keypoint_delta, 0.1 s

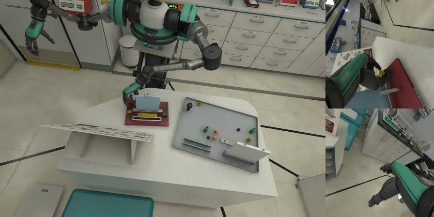R -608 647 803, 0 100 1, -45 1 -89, 96, tips 15 -12 123, 21 106 124, 4 106 125, -13 107 122, -28 104 102. L -122 814 563, 4 83 -55, 99 3 12, 16, tips 15 -26 123, 15 -69 126, 7 -44 65, -10 -41 59, -22 -41 53. Base. Camera 868, 7 83 55, 100 -8 0

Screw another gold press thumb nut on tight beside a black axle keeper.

R500500500t500500500 L483499497533501517529501497t500503501i500499500m499501507r500500506l501501504 B500500500
